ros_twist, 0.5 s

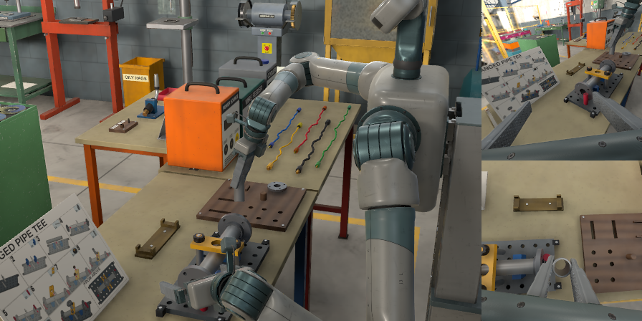R 539 -204 198, 32 -7 -94, -20 -98 0, 33. L 428 424 261, 65 -65 -41, -71 -71 0, 128. Base. Camera -8 1430 986, 29 -88 -38, -95 -31 -1

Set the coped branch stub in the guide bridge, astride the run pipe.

right_twist: {linear: {x: -0.004, y: 0.228, z: 0.056}, angular: {x: -0.01, y: -0.01, z: -0.32}}
right_gripper: {position: 0.023}
left_twist: {linear: {x: 0.000, y: 0.001, z: -0.001}, angular: {x: 0.00, y: 0.00, z: 0.00}}
left_gripper: {position: 0.128}
cmd_vel: {linear: {x: 0.000, y: 0.000}, angular: {z: 0.000}}
